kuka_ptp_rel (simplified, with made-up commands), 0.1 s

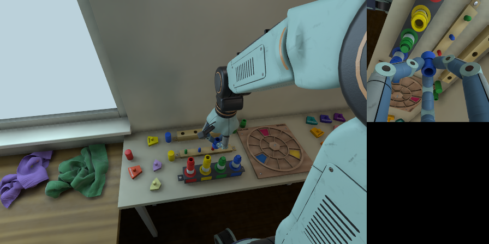R joints 18 -3 128 4 43 -4, 312 -104 163, 4 -2 -100, 96 -28 5, 15, tips 0 -14 146, 14 8 146, -14 8 146. Torso joints 234. Base. Camera 45 173 661, 59 -32 -74, -47 -88 0

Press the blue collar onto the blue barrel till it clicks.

PTP_REL {A1 3.63, A2 -0.80, A3 1.62, A4 1.09, A5 -0.49, A6 -3.70}
GRIP(0.4)
